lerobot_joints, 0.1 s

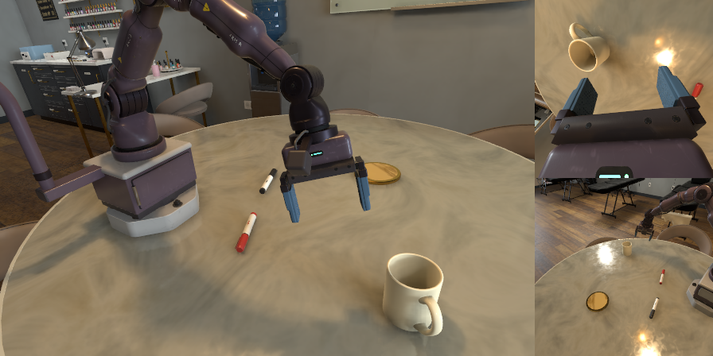R joints 6 42 4 84 -12 39 69, 529 -52 197, 28 -11 -95, -87 -45 -20, 94. Camera 687 -428 462, -51 72 -47, 84 54 -8
{"j1.pos": 6.2, "j2.pos": 41.5, "j3.pos": 3.6, "j4.pos": 83.7, "j5.pos": -12.3, "j6.pos": 38.9, "j7.pos": 68.7, "grip.pos": 100}

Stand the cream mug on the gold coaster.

{"j1.pos": 4.9, "j2.pos": 43.9, "j3.pos": 3.7, "j4.pos": 81.9, "j5.pos": -15.8, "j6.pos": 35.5, "j7.pos": 64.4, "grip.pos": 100}
